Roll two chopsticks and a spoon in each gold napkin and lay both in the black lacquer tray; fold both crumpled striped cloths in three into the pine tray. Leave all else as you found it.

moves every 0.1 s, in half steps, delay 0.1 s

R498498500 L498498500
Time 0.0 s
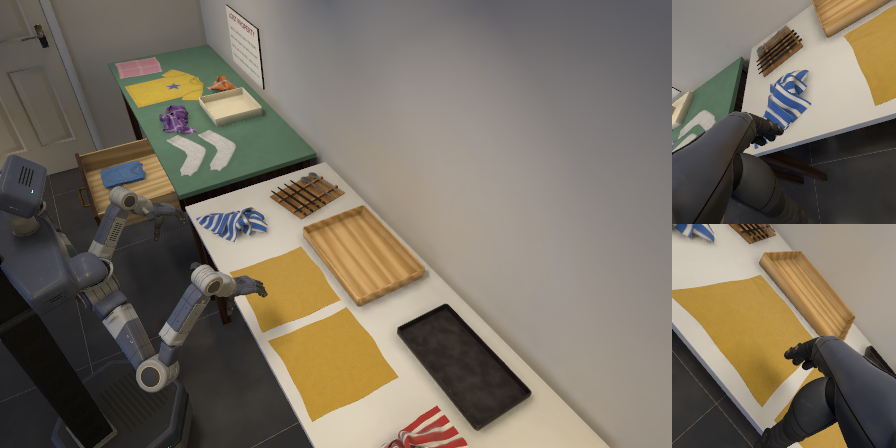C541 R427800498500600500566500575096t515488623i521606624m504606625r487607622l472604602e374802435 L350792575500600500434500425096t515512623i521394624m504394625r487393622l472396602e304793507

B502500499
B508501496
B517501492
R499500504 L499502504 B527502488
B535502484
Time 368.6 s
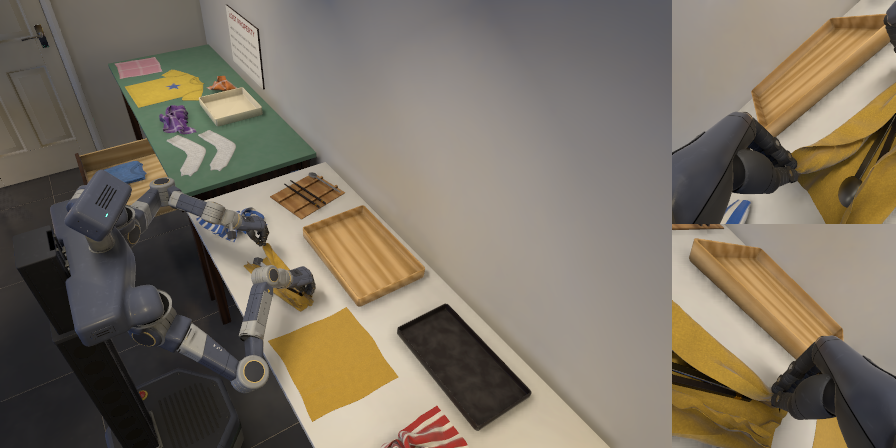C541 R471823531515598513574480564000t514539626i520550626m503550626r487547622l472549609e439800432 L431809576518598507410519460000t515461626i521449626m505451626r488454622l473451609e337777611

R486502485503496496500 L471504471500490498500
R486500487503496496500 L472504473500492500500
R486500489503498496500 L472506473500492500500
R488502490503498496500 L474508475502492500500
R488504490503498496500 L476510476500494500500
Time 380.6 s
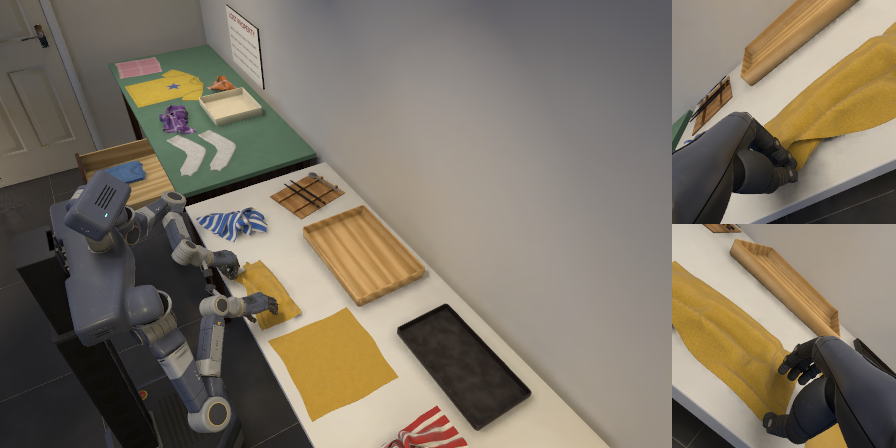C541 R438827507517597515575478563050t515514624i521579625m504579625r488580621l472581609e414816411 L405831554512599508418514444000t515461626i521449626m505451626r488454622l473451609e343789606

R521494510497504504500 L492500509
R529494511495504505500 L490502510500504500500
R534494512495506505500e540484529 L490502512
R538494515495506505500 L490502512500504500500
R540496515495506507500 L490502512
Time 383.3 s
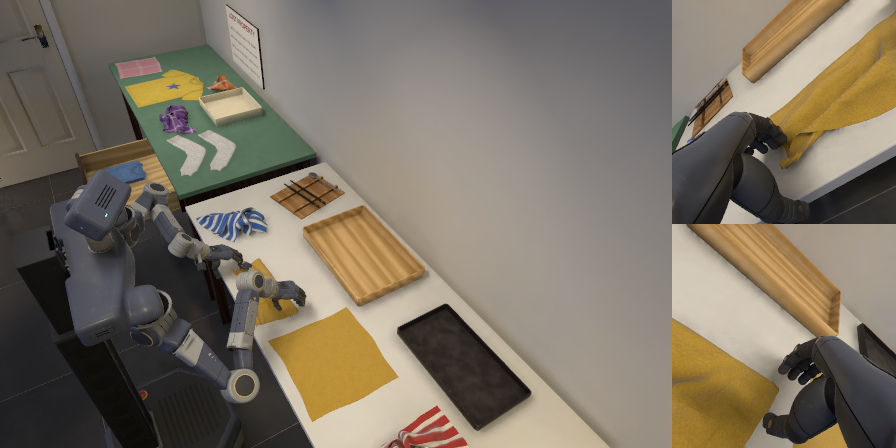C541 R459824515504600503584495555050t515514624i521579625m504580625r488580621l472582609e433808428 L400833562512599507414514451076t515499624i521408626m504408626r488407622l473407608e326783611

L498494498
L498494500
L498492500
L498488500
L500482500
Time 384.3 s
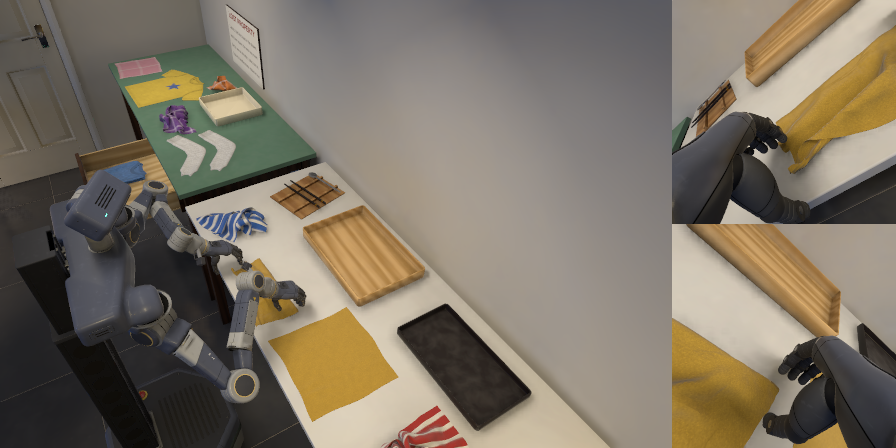C541 R459824515504600503584495555050t515514624i521579625m504580625r488580621l472582609e433808428 L400827562511599506414513450076t515499624i521408626m504408625r488407622l473407608e327781611

L513496508500500502500
L516496511497500504500e506486503
L523498510
L526496513498500502500
L528496515497500504500
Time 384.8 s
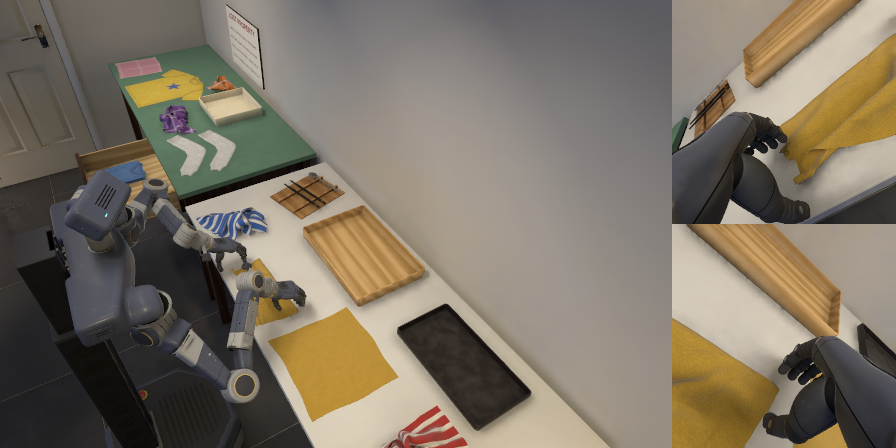C541 R459824515504600503584495555050t515514624i521579625m504580625r488580621l472582609e433808428 L404826565509600505414510450076t515499624i521408626m504408625r488407622l473407608e328779612

L530496517
L531498518500500502500
L532498516499500504500
L530498515e518488501
L528498515498500502500
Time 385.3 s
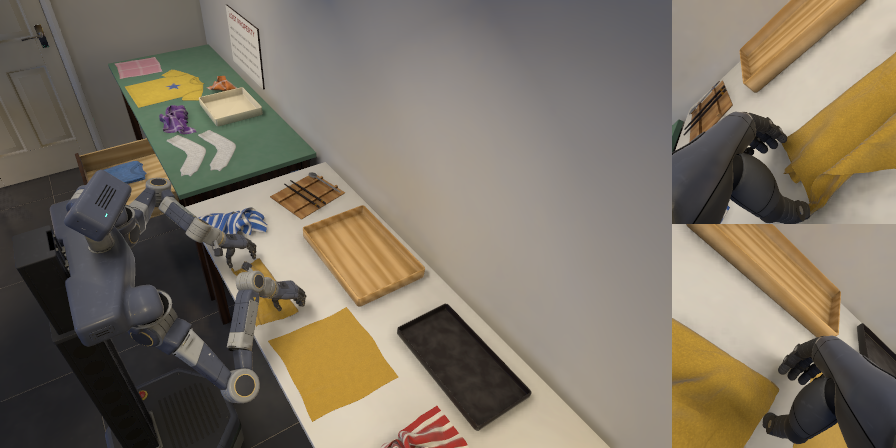C541 R459824515504600503584495555050t515514624i521579625m504580625r488580621l472582609e433808428 L413825569505600503414506450076t515499624i521408626m504408625r488407622l473407608e332777612

L524498512
L520498512500500502500
L515498509
L510498504
hold
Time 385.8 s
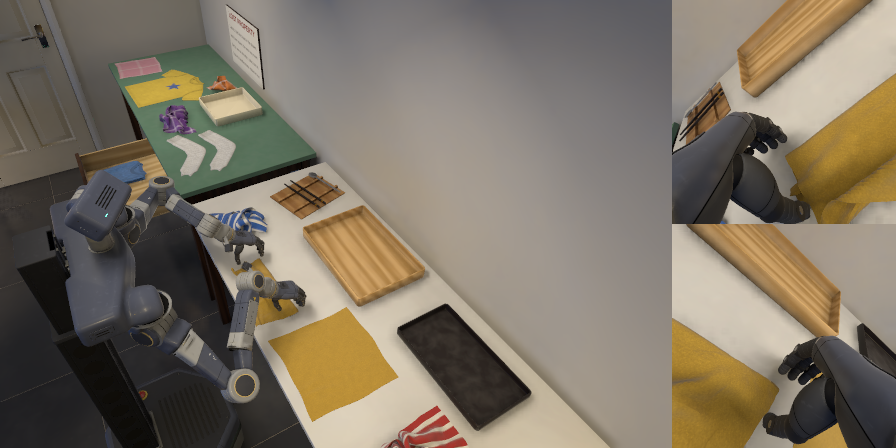C541 R459824515504600503584495555050t515514624i521579625m504580625r488580621l472582609e433808428 L419825573503600502413504450076t515499624i521408626m504408625r488407622l473407608e335776612

hold
R500504500 L498502500
R500510500 L500508500
R502516502498502502500 L502514500498500502500
R503522505 L502520498
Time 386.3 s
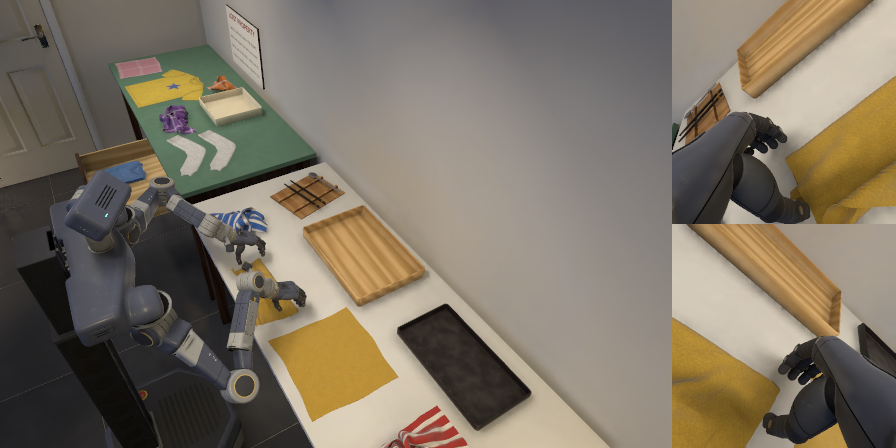C541 R460825515504600503583495555050t515514624i521579625m504580625r488580621l472582609e432809428 L420826573503600502413504450076t515499624i521408626m504408625r488407622l473407608e336776611

R503526505 L502524498
R503528505500500502500e496504499 L503524496
R503526505497502504500 L502522498500500502500
R503524505 L502520498e506502499
R502518502 L502516498
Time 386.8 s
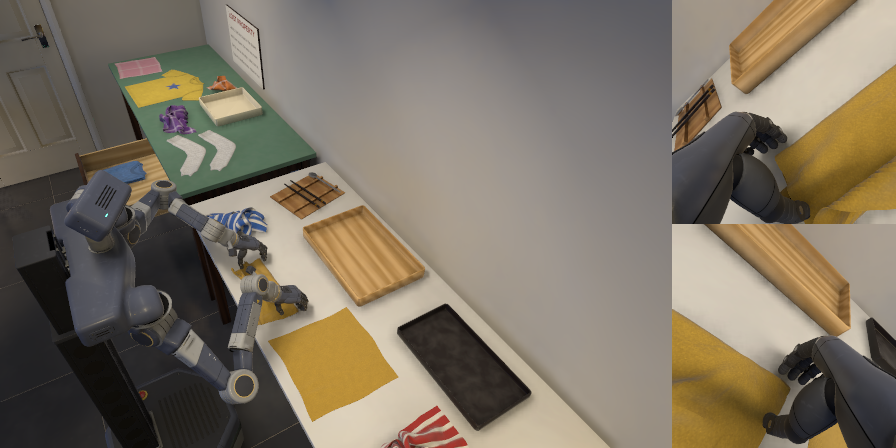C541 R461832517502600501584498554050t515514624i521579625m504580625r488580621l472582609e431810429 L421832573502600501413502450076t515499624i521408626m504408625r488407622l473407608e336780611

R500510500 L500510500
R500504500
R498502500500500502500
hold
hold
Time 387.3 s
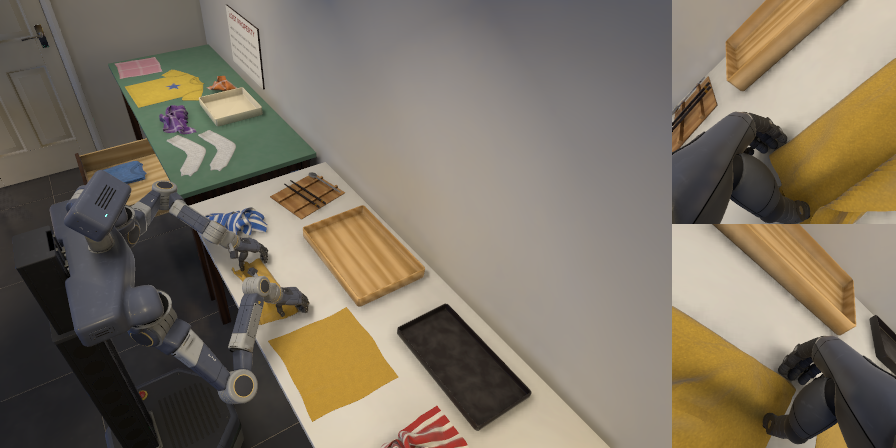C541 R461835517501600501585499553050t515514624i521579625m504580625r488580621l472582609e431811429 L421835573501600501413501450076t515499624i521408626m504408625r488407622l473407608e337780610

Rt500505500i500496500m500496500r500496500l500495500 Lt500496500i500503500m500504500r500504500l500504501
Rt500506500i500495500m500495500r500495500l500494500 Lt500495500i500504500m500505500r500505500l500505501
Ri500495500m500495500l500494500 Lm500505500r500505500l500505501
Rt500505500i500495500m500495500r500495500l500494500 L500500498t500495500i500504500m500505500r500505500l499501499
Rt500504500i500495500m500495500r500496500l500494500 Lt500495500i500504500m500505500r500505500l499499499
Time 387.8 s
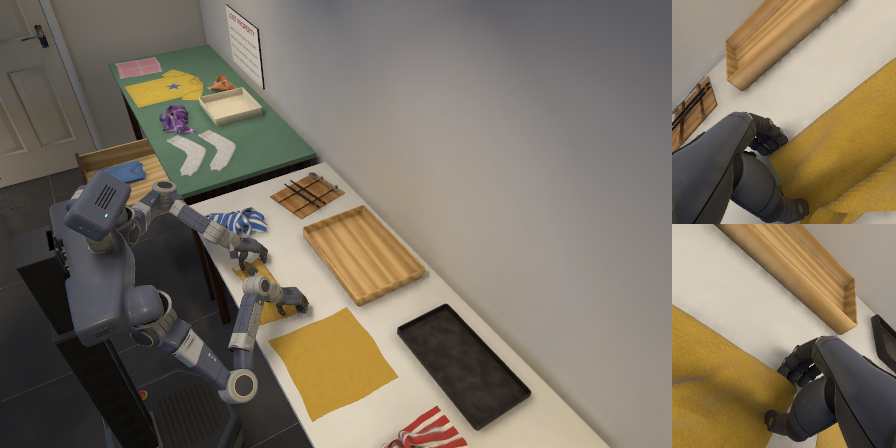C541 R461835517501600500584499554042t515518624i521574625m504575625r488576621l472576609e431811429 L421835573501600501413501450069t515496624i521412626m504412625r488412622l474415610e337780610

Rt500504500i500495500m500495500r500496500l500495500 Lt500495500i500504500m500505500r500505500l499497498
Rt500505500i500495500m500495500r500496500l500495500 Lt500495500i500504500m500505500r500505500l499497498
Rt500505500i500495500m500495500r500496500l500495500 Lt500495500i500504500m500505500r500505500l499496498
Rt501505500i500495500m500495500r500496500l500495500 Lt500495500i500505500m500505500r500505500l499492498
Rt501506500i500495500m500495500r500496500l500495500 Lt500495500i500505500m500505500r500505500
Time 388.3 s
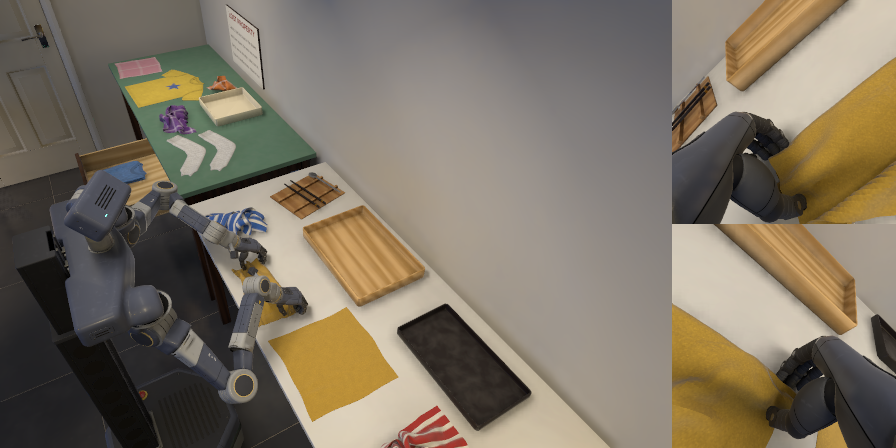C541 R461835517500600500584499554029t514523625i521567625m504567625r488569621l472568609e431811429 L421835573501600501413501450057t515491624i521418626m504420625r488419622l474418611e337780610

Rt501506500i500495500m500495500r500496500l500495500 Lt501495500i500505500m500505500r500505500
Rt500506500i500495500m500495500r500496500l500495500 Lt501495500i500505500m500505500r500505500
Rt500506500i500495500m500495500r500496500l500495500 Lt501495500i500506500m500505500r500505500
Rt500506500i500494500m500495500r500496500l501495500 Lt500495500i500506500m500505500r500505500
Rt500507500i500494500m500495500r500496500l501495500 Li500506500m500505500r500505500
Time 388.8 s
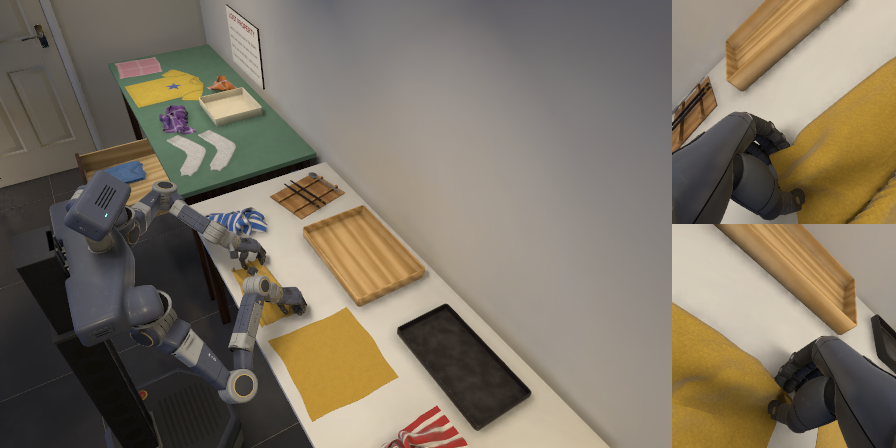C541 R461835517501600501584499554015t515530625i521559626m504559625r488563621l472560609e431811429 L421835573501600501413501450043t515485624i521425626m504428625r488427622l472410609e337780610

Rt500507500i500494500m500495500r500496500l500495500 Lt500496500i500506500m500505500r500505500
Rt500507499i500493499m500495500r500496500l500495500 Lt500496500i500507500m500505500r500505500
Rt500508499i500493499m500495500r500496500l500495500 Lt500496500i500507500m500505500r500505500
Rt501508499i500493498m500494500r500496500l500495500 Lt500495500i500507499m500505500r500505500
Rt501504499i499496499m500499500r500494500 Lt500495500i500508499m500505500r500505500
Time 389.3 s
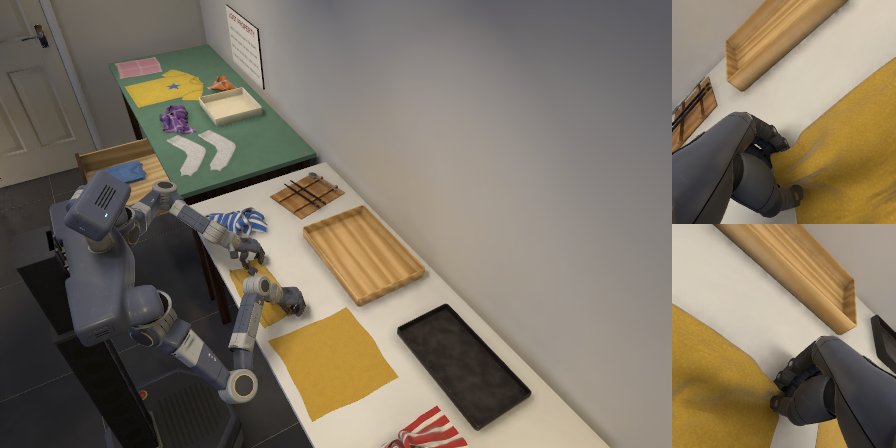C541 R461835518501600501584499554002t514536625i522553626m504552626r488557621l472552609e431811429 L421835573501600501413501450031t515481624i521434626m504436625r488435622l472410609e337780610

Rt501510497i499494498m500497498r500491500 Lt500495500i500507500m500505500r500505500
Rt502515496i499491497m500496498 Lt500494500m500506500r500505500
Rt502516495 Lt500494500i500506500m500506500r500505500
Lt500494500i500508500m500506500r500505500
Ri498491497m501496498 L498502500t500493500i499508499m500506500r500505500
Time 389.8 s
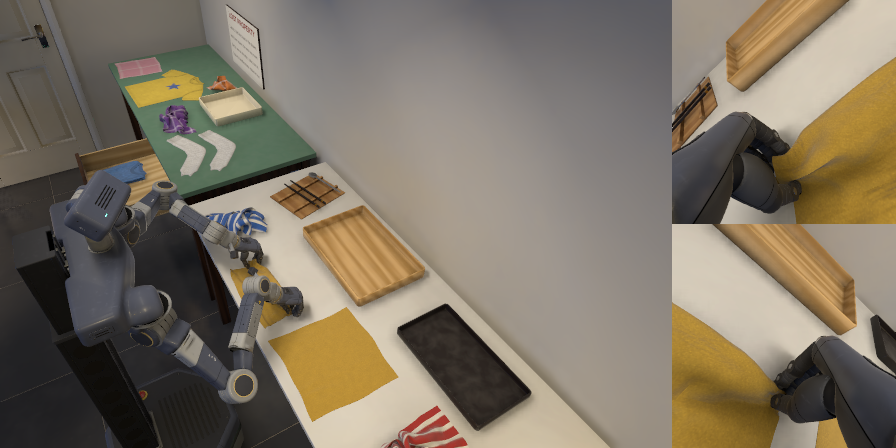C541 R461834518501600501584499553000t514537626i522552626m504550626r488547621l472549609e431811429 L421835573501600501413502450017t515475625i522442626m504444626r488443622l472410609e337780610

Lt500493500i499509498m500506500r500505500
Lt500494499i499505498m500506499r500506500
Lt501491498i500508498m500502499r500506500
Lt501486497i499510497m500503498
Lt501484496i499511496m500503498
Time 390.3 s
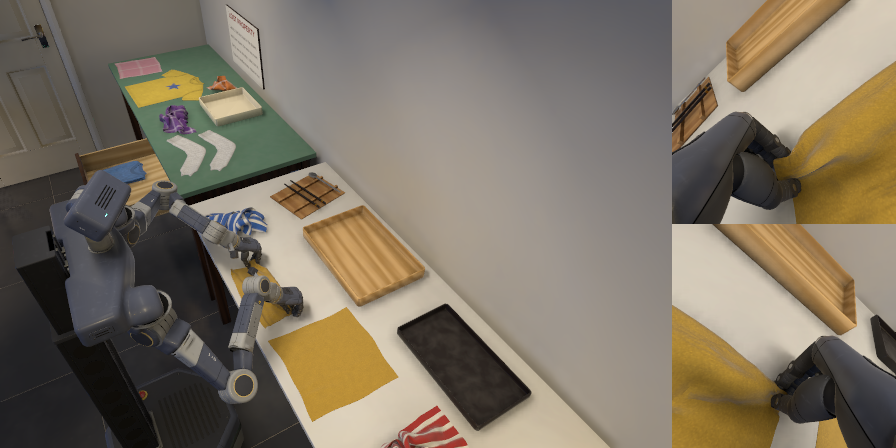C541 R461835518501600501584499554000t514537625i521552626m504550626r488547621l472549609e431811429 L421834573501600501413502450009t515473625i521447626m504451626r488451622l472410609e337780610

hold
Lt501489497i499507497
hold
hold
Li500507498
hold
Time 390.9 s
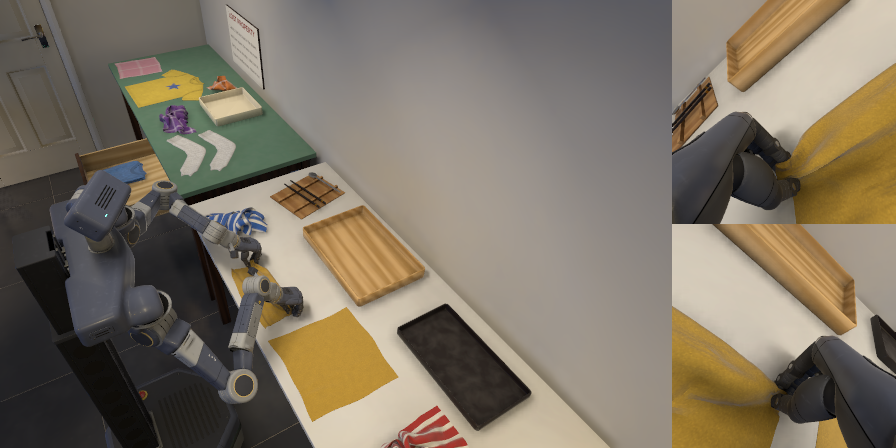C541 R461835518501600501584499554000t514537625i521552626m504550626r488547621l472549609e431811429 L422834573502600501413502450006t515472625i521450625m504453625r488453622l472410609e337780610

hold
hold
hold
Rt503522492i499487495m500494497
Rt504530487i498483492m500492495
Ri498482492
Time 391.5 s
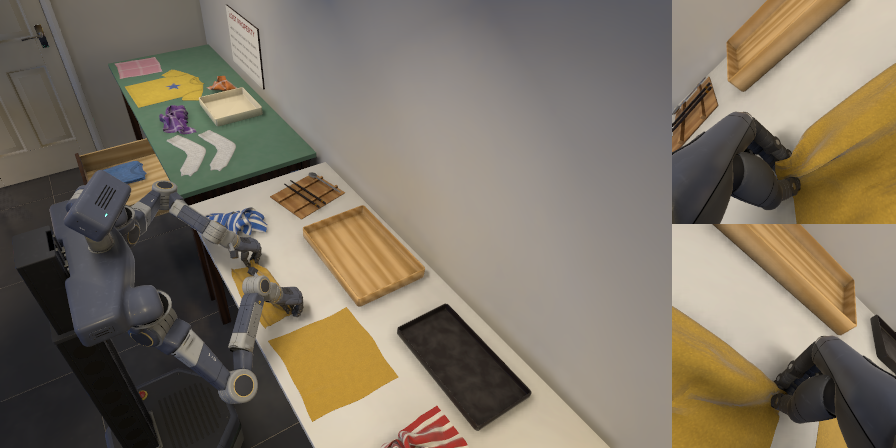C541 R461835518501600501584499554000t514537625i522551626m504550626r488547621l472549609e431811429 L421834573501600501413502450006t515472625i522449626m504453625r488453622l472410609e337780610

Rt504530487
Rm502492496
R500502498
hold
hold
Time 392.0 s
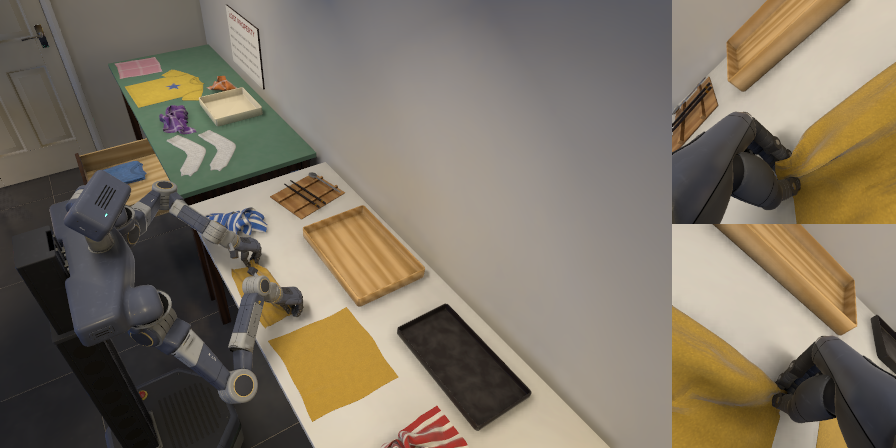C541 R461835518501600501584499554000t513539625i519552626m504550626r488547621l472549609e431811429 L421834573501600501413502450006t515471625i522449626m504453625r488453622l472410609e337780610

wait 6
R500500498 L498500498
R500496498 L500498498500500500500
R498492498500500498500 L502492498
R496486497 L502486500500500498500
R494480497 L502480498
R494476499502500498500 L502476498502500498500t501491498
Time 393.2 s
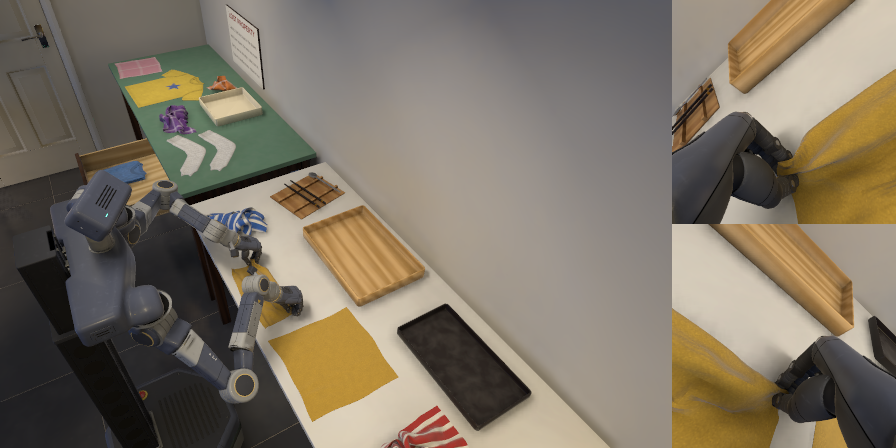C541 R461833517501600501584498554000t513539625i519552626m504550626r488547621l472549609e431810429 L422832573502600501414502450000t515467624i522451625m504453625r488453622l472410609e337780610

R496474499503500496500 L502476498502500498500t501490497i499507497
R496476499 L502476500t501489497m500502499
R494476499500500498500 L504476501500500498500t501488497i498508497
R494476501 L504476501501500496500t501488496i498509496m501503499
R496480499500500498500 L502478498t501487496i498510496e504484503
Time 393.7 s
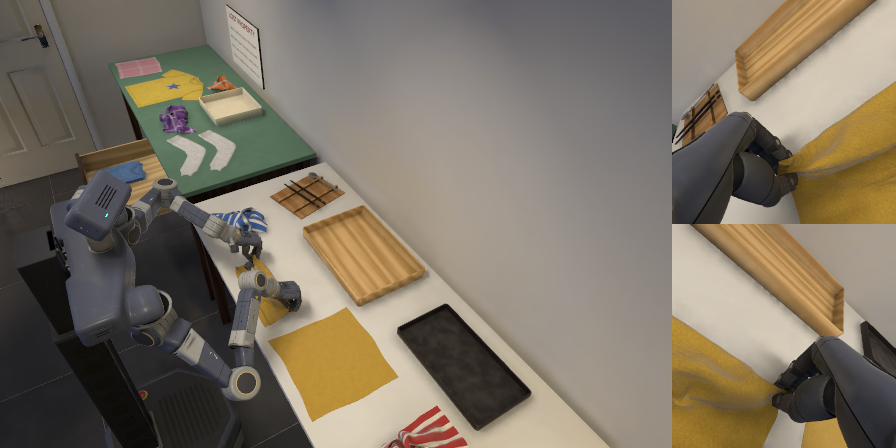C541 R460826517503600502584496553000t513539625i519552626m504550626r488547621l472549609e433809430 L423826573503600502414504450000t515465624i522450625m504453624r488453622l472410609e338777611

R496482499 L500482500t502486495i499511495
R496486499502500498500 L500488500t502485495i498511495m500504498
R496492499 L500492500t502484494i498512495
R498496498 Lt502483494
L500496498502500498500t503482494i498513495l500501500
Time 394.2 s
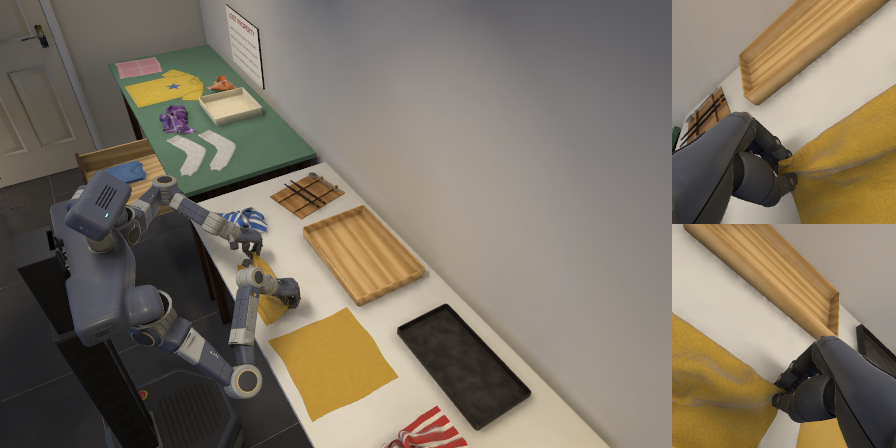C541 R459823518505600503584495553000t513539625i519552626m504550626r488547621l472549609e434807431 L424823573504600502414505450000t515465624i523451625m504454625r488453622l472410609e339775611

Lt503480493i496513495m501505498
Lt503479492m501505497
L498500500t503477491i496513494m500506497l500502500
Lt503477491i497515493
Lt503476490l500502501
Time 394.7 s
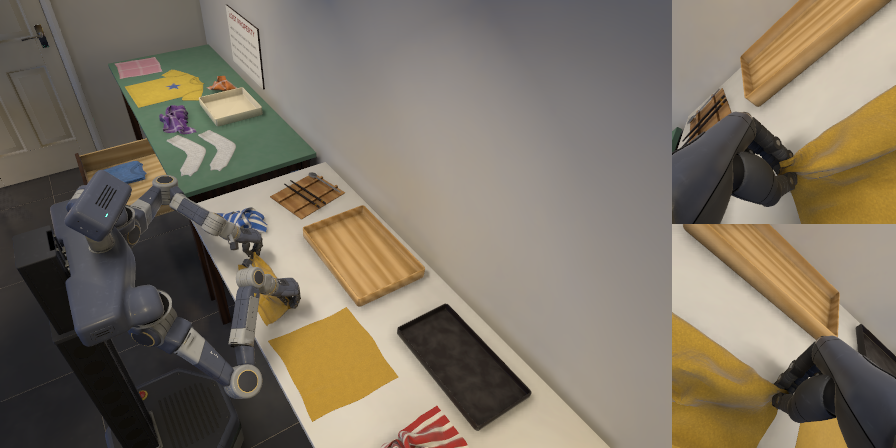C541 R460823518505600503584495553000t513539625i519552626m504550626r488547621l472549609e434807431 L424823573505600503414506450000t514464624i524452625m504454625r488453622l472412609e339774611

Ll500502500
Li496515493l500501500
hold
Lt504477491l500501500
R500496500t505528489i500482493 L500496500t504478491l500501500
R500492500t505527489 L500492500t504478492i497515493
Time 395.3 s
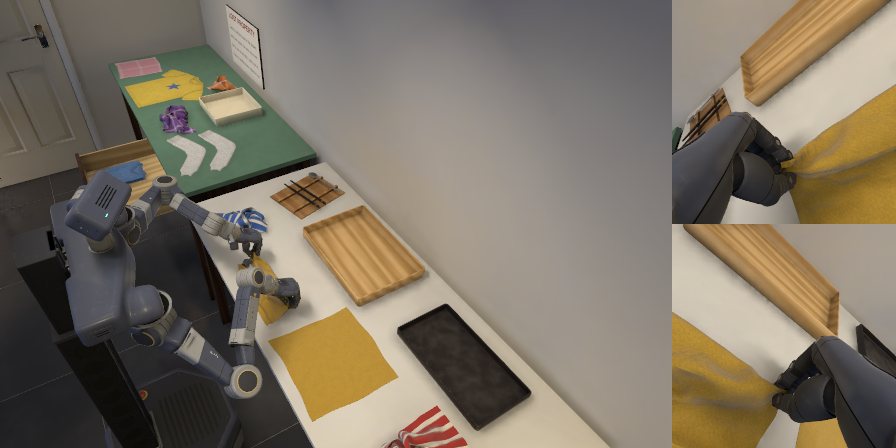C541 R460823518504600503584495553000t513539625i519552626m504550626r488547621l472549609e434807431 L424823573505600503414506450000t513464624i522451625m503454625r488454622l472415609e339774611

R504488503t504526489i499483493e510488504 L504486503t504479492
R505482505500502498500e513484504 L508482503
R507476505 L509478506500500498500i497514494
R509474506502500498500 L511474508501500496500
R511470506503500496500 L513470508503500496500
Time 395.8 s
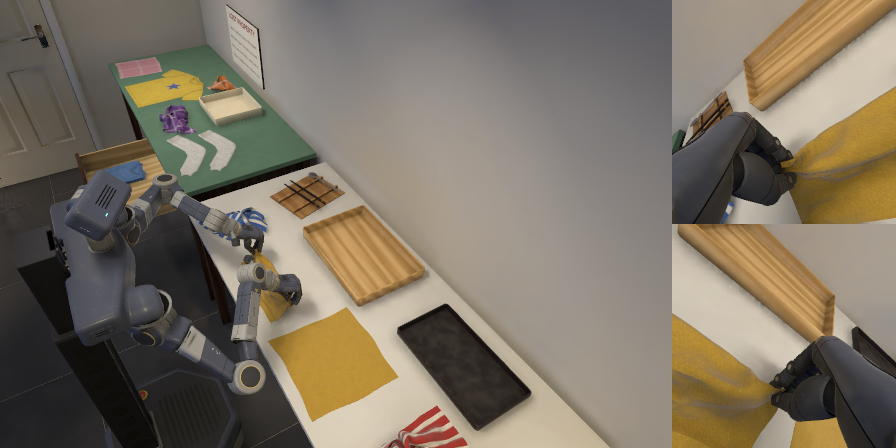C541 R461819519505600503585494553000t515539625i524550626m504550626r488547621l472549609e437804432 L426819575506600503414506450000t513464624i520450625m503454625r488454622l472415609e340773611

R511466508503502496500i495486494 L515466509
R513464508503502496500t503525490 L516464511503500496500
R515464509i497485494 L516464511m502506497
R513464508501500496500i500483493 L516462511503500496500e510476500
R513462508503502496500e518474513 L516464511t505479492
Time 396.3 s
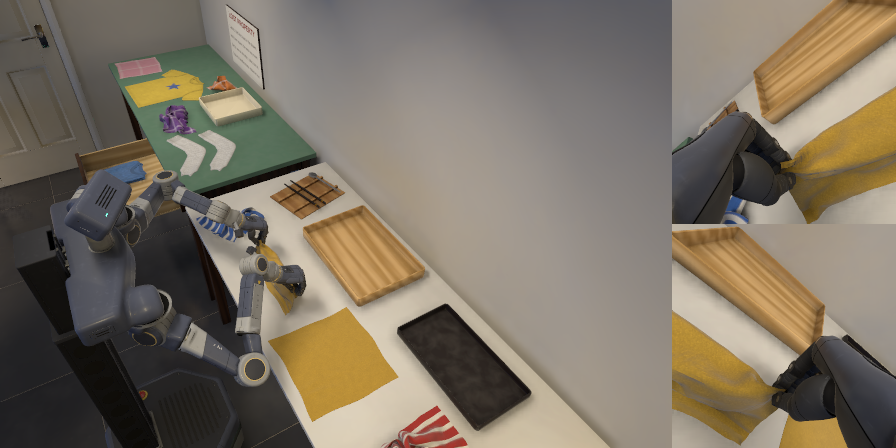C541 R465810521508600505585491552000t514539625i522552626m504550626r488547621l472549609e440800436 L431809578508600505414510450000t513464624i519450625m503453625r488453622l472415609e342769611

R513464508i495485494 L516464511501500496500
R513464506503502496500i493488495 L517464509501500496500
R511470506 L515468509503500496500
R509470506 L513472508
R507476505500500498500 L511474508
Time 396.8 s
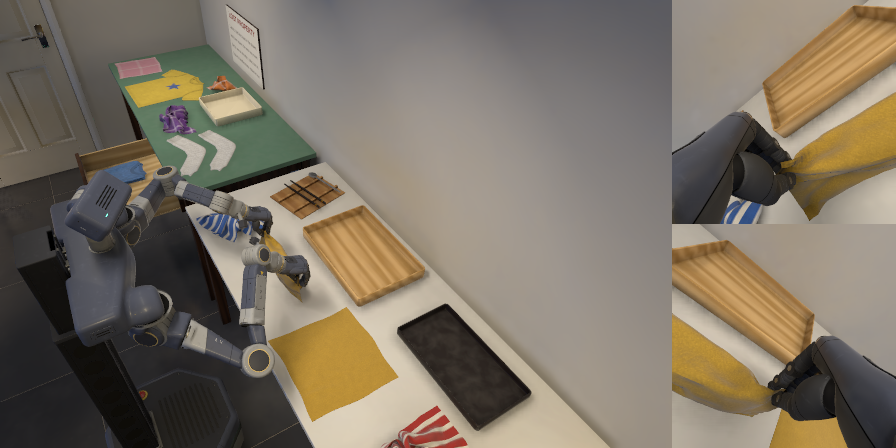C541 R469801524510599506585488550000t514540625i526549625m504550626r488547621l472549609e444794439 L436801581511599507414513450000t513464624i519450625m503453625r488453622l472415609e344764611

R507478505503502496500 L507478505500500498500
R504484503 L504484503
R502490500 L504490503
R500494500
hold
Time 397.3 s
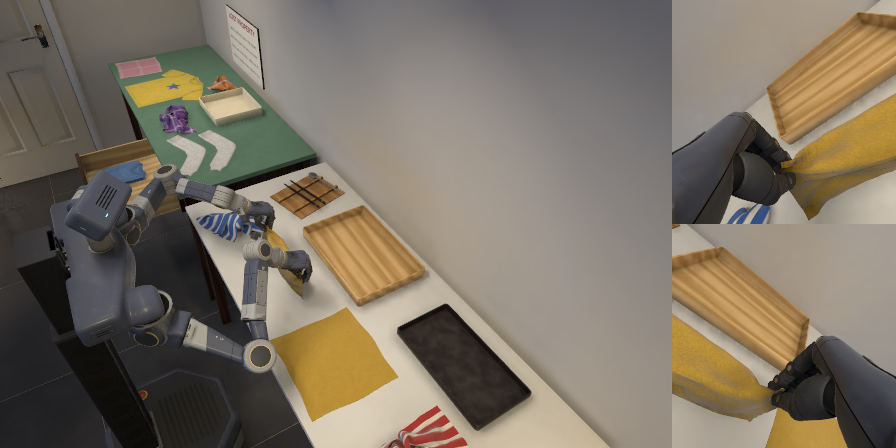C541 R471797525512599507586486550000t514540625i526549625m504550626r488547621l472549609e446791441 L438796582512599507414514450000t513464624i519450625m503453625r488453622l472415609e345762611

hold
hold
hold
hold
hold
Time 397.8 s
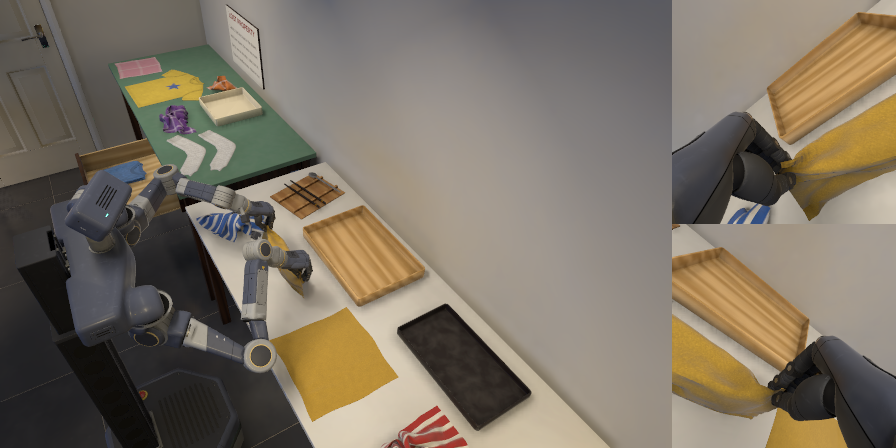C541 R471796525512599507586486550000t514540625i526549625m504550626r488547621l472549609e446791441 L438797582512599507414514450000t513464624i519450625m503453625r488453622l472415609e345762611

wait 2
R502498500 L500498500
R506498503t503523491m500493497 L504496503t504481493i501514494m501506497
R509498506t503522491i494489495 L509496506t504482494
R513496508t503521492 L515496507t504483494i499513495m501505497
R518496511 L521496510i497510496
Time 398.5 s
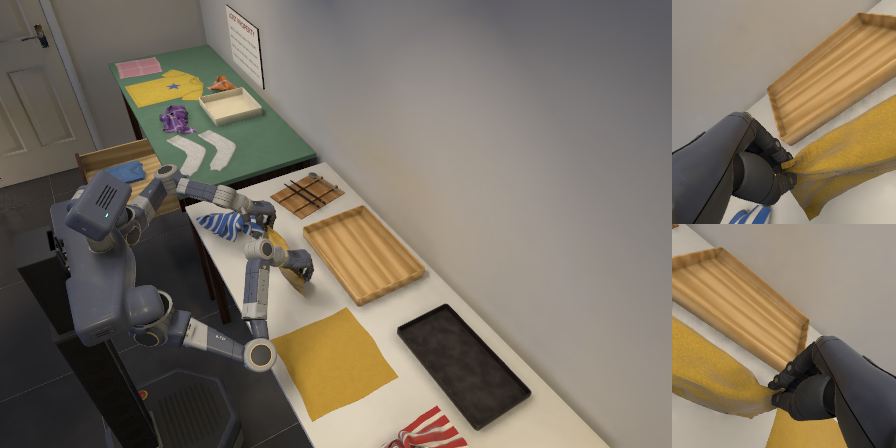C541 R472796526512599507586486550000t514540625i525549625m503550626r488547621l472549609e446790442 L439796583512599507414514450000t513465624i523453625m503453626r488453622l472415609e346762610

R522496514 L522496512e513496496
R524494516t504520493i498487495 L524494514t504484494e517494495
R525494519 L526494515i497510496e517494495
R527494519 L530494515t503484495
R527494519 L530494515
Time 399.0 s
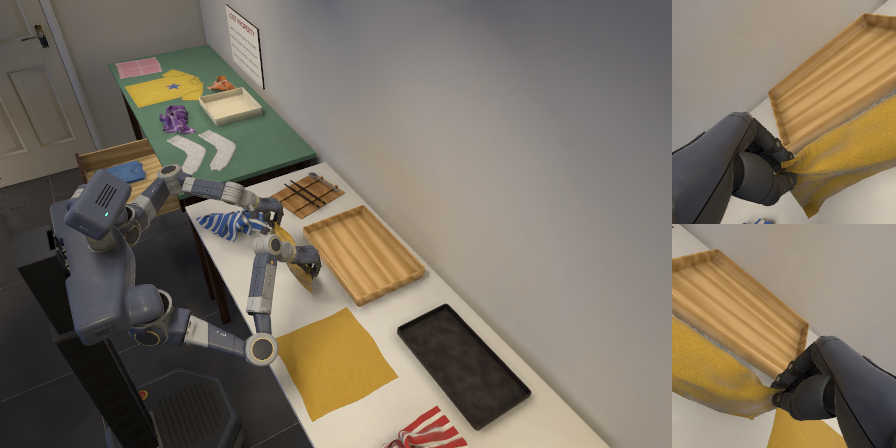C541 R479796530512599507586486550000t513540625i522551626m503550626r488547621l472549609e447788445 L446795587512599507414513450000t513465624i523452625m504453625r488453622l472415609e349761609

R528496517 L528494515
R526494517 L528494515
R524494516t504520493 L526494515
R522494514 L524496512
R518496513 L521496510
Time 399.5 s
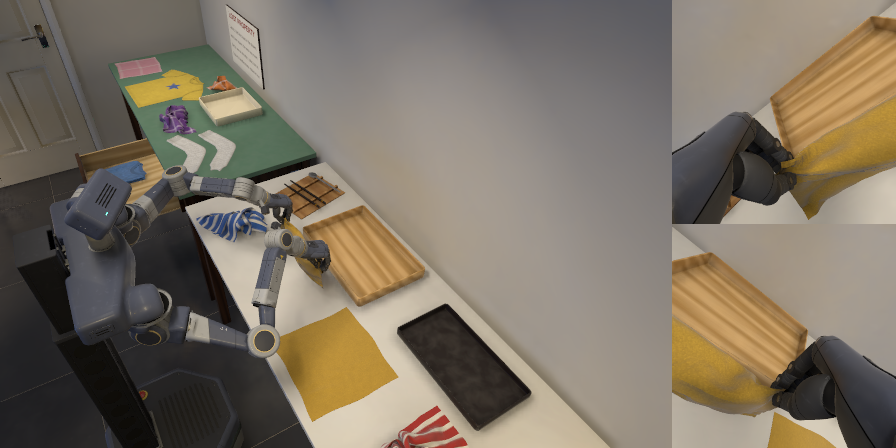C541 R487795535512599507586486550000t513540625i522551626m503550626r488547621l472549609e448785450 L455794591512599507414513450000t513464624i523452625m504453625r488453622l472415609e355761607

R514496511 L515496509
R511496506e505490505 L509496506
R506496503 L506496503e509494495
L502496500
hold
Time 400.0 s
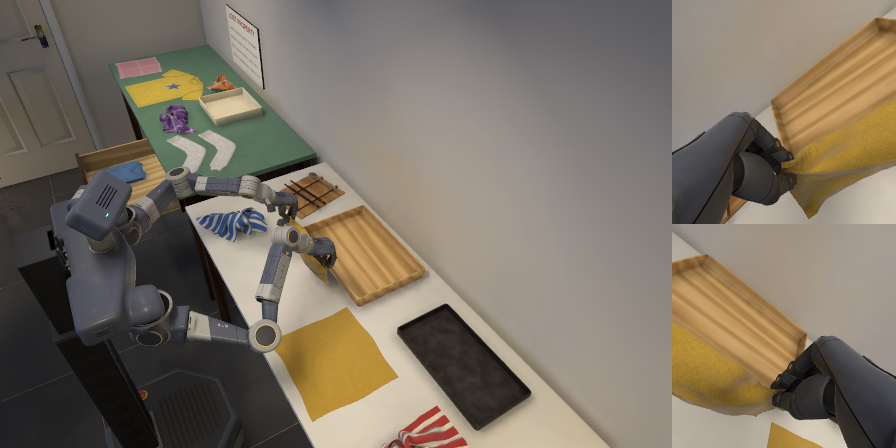C541 R491794538512599507586486550000t513540625i522551626m503550626r488547621l472549609e449783452 L459794593512599507414513450000t513464624i523452625m504453625r488453622l472415609e357761606

R498498500
hold
hold
hold
hold
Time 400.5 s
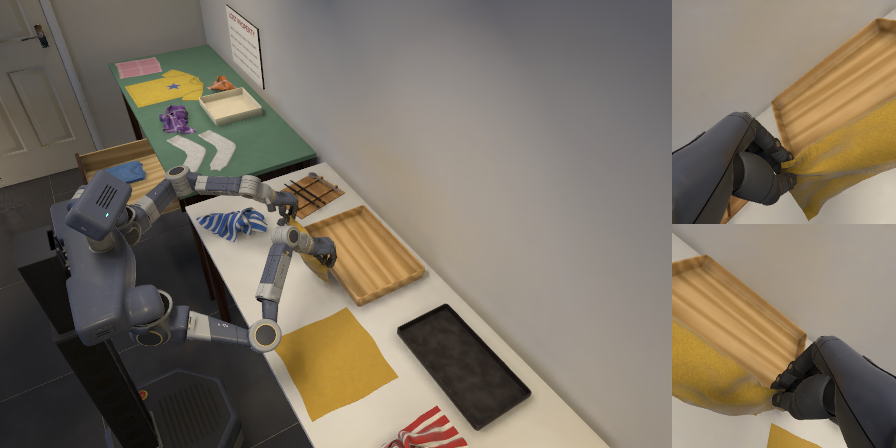C541 R491794538512599507586486550000t513540625i522551626m503550626r488547621l472549609e449782452 L459794593512599507414514450000t513464624i523452625m504453625r488453622l472415609e357760606

hold
hold
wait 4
B500499500
B502495500
B504489500
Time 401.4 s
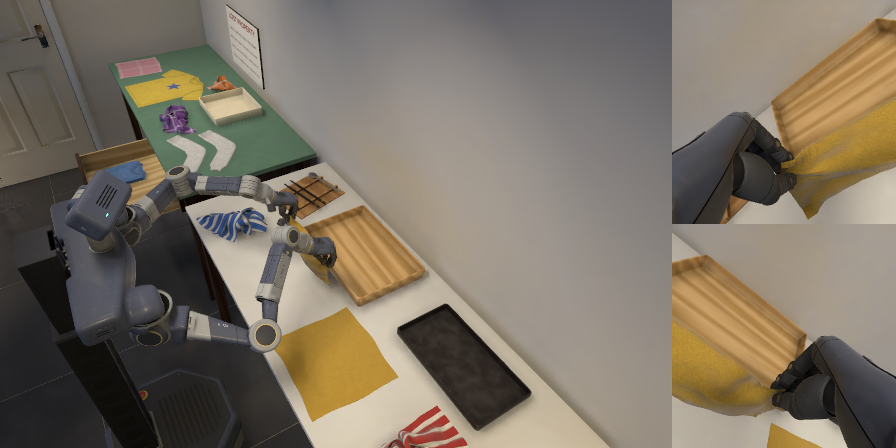C541 R491794538512599507586486550000t513540625i522551626m503550626r488547621l472549609e449782452 L459794593512599507414514450000t513464624i523452625m504453625r488453622l472415609e357760606

B507481500
B509475500
B511469500
B513463500
B515457500
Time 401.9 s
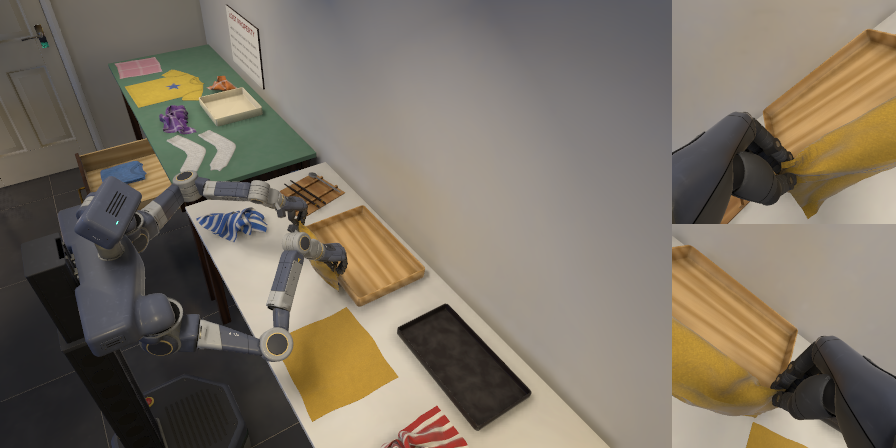C541 R502794529512599507586486550000t513540625i522551626m503550626r488547621l472549609e458782444 L470794585512599507414514450000t513464624i523452625m504453625r488453622l472415609e366760598

B517452500
B518448500
B520444500
B521440500
B522437500
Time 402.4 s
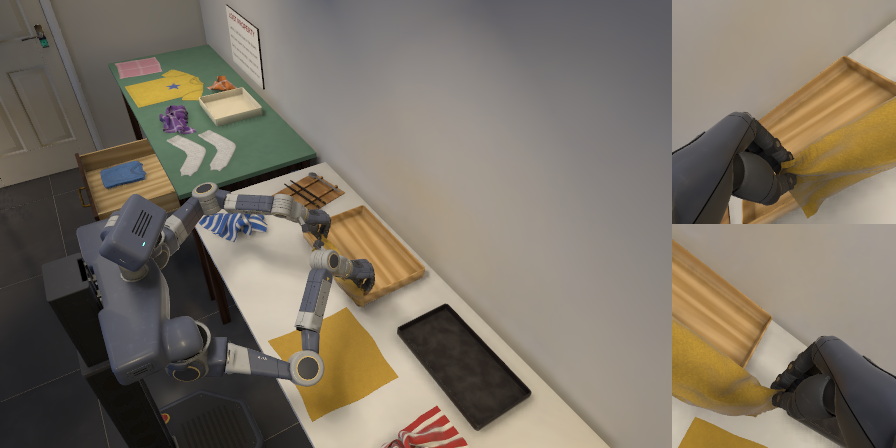C541 R524794510512599507586486550000t513540625i522551626m503550626r488547621l472549609e479782426 L492794565512599507414514450000t513464624i523452625m504453625r488453622l472415609e388760580

B523435500
B524433500
B524432500
B524432500
B524432500
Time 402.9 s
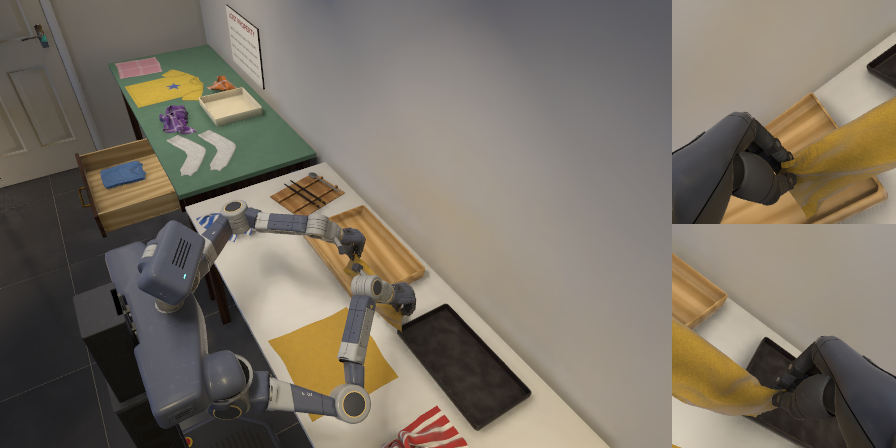C541 R553794485512599507586486550000t513540625i522551626m503550626r488547621l472549609e508782401 L522794541512599507414514450000t513464624i523452625m504453625r488453622l472415609e417760555

B523433500
B523435500
B522438500
B521440500
B520444500
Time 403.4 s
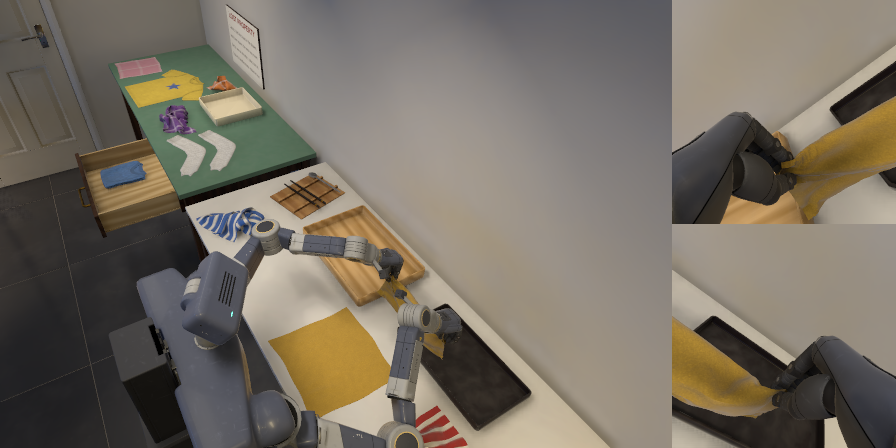C541 R582794461512599507586486550000t513540625i522551626m503550626r488547621l472549609e537782377 L550794516512599507414514450000t513464624i523452625m504453625r488453622l472415609e446760531

B519448500
B517453500
B515458500
B513463500
B511469500
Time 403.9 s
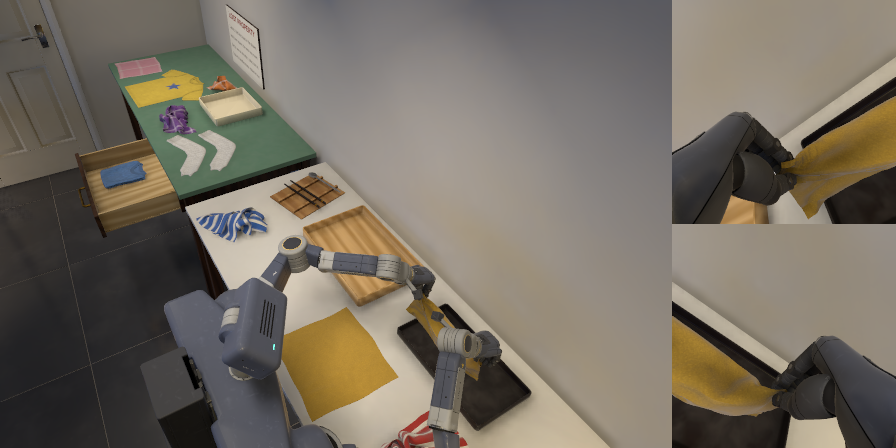C541 R604794443512599508586486550000t513540625i522551626m503550626r488547621l472549609e560782358 L572794498512599507414514450000t513464624i523452625m504453625r488453622l472415609e468760512

B508475500
B506482500
B504489500
B502495500
hold
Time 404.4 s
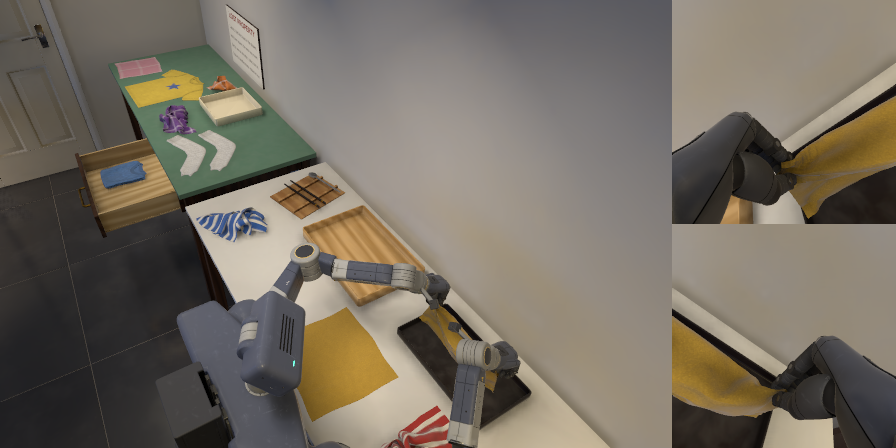C541 R612794435512599508586486550000t513540625i522551626m503550626r488547621l472549609e570782349 L580794490512599507414514450000t513464624i523452625m504453625r488453622l472415609e478760504

hold
hold
hold
hold
hold
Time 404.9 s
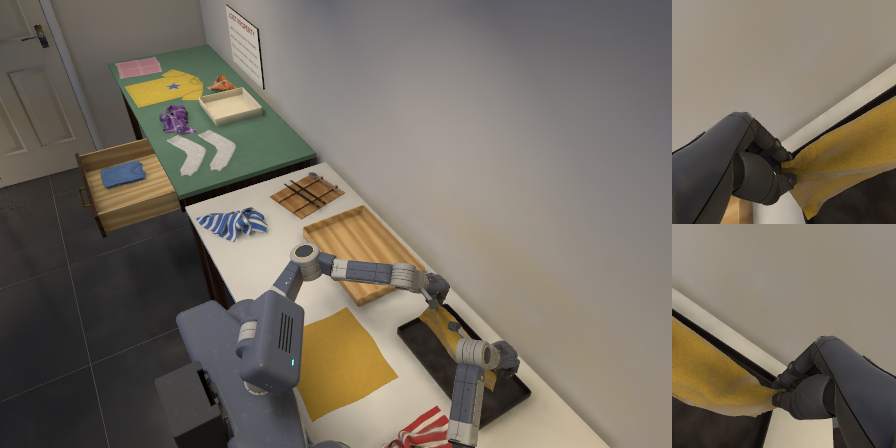C541 R612794436512599507586486550000t513540625i522551626m503550626r488547621l472549609e570782349 L580794491512599507414514450000t513464624i523452625m504453625r488453622l472415609e478760503

hold
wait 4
R502498500 L502498500
R506500503 L506500503
R513502508500500498500 L513502508500500498500
R519504509 L518504511
